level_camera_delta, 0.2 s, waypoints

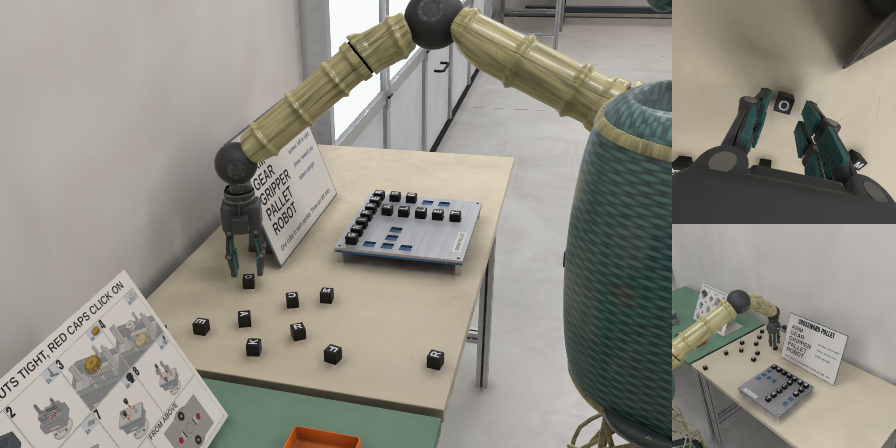R -224 774 1425, 1 100 -1, 100 -1 3, 42. Base. Camera 833, -2 43 90, 100 4 0

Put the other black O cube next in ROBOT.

R500505501500500501500 B500500500
